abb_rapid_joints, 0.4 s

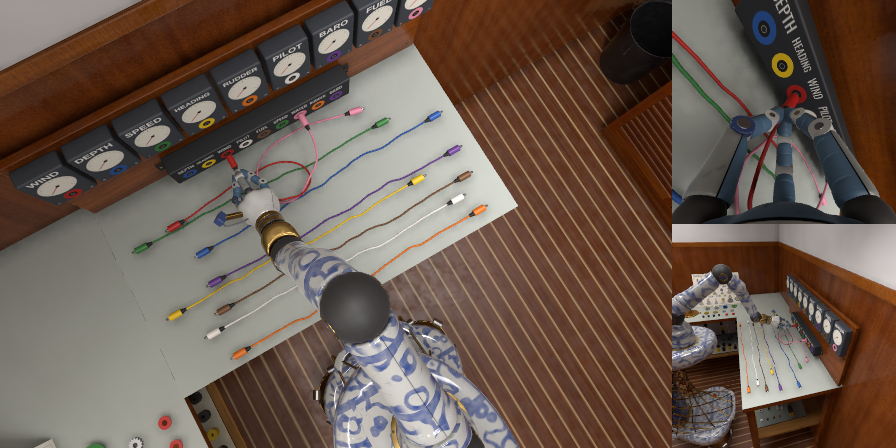R joints -4 51 7 108 10 -44 49, 717 88 916, 90 6 -43, 27 -84 46, 0, tips 0 -7 148, 3 3 148, -7 5 149. Torso joints 562. Base. Camera 342 50 2018, 16 -9 -98, -50 -87 0
MoveAbsJ [-3.9,50.6,7.1,107.7,9.6,-43.6,49.2], vmax, fine, tool0;
g_MoveTo 0.0;
Set_thumb [0.0,-7.1,148.3];
Set_index [3.4,2.7,148.2];
Set_middle [-7.0,4.7,148.5];
Set_torso [562.1];
Set_base [0.0,0.0,0.0];

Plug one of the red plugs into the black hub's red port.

MoveAbsJ [-5.8,59.6,6.6,106.2,9.8,-66.6,50.3], vmax, fine, tool0;
g_MoveTo 68.5;
Set_thumb [0.0,34.7,110.3];
Set_index [-41.1,-23.4,87.7];
Set_middle [38.0,-22.3,89.0];
